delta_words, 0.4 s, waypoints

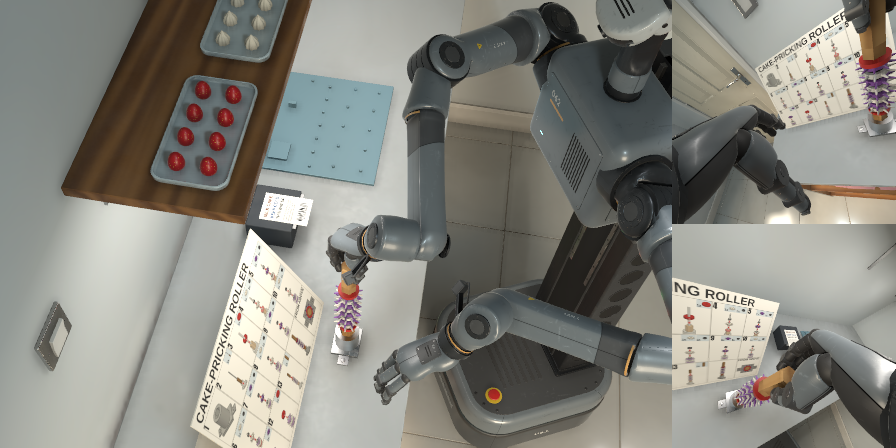R 37 1326 783, 5 100 -8, -60 10 80, 24, tips 17 26 123, 25 67 125, 6 65 124, -14 43 56. L 151 1388 600, -1 100 -1, 96 1 28, 96, tips 17 13 122, 29 -106 123, 6 -107 125, -18 -107 121. Base. Camera 2437, 1 83 56, 100 -1 0

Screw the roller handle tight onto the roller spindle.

R right 1 down 1 near 1 ccw 2 open 4t500498500i500503500m500503500r500499500 L right 0 B500500500
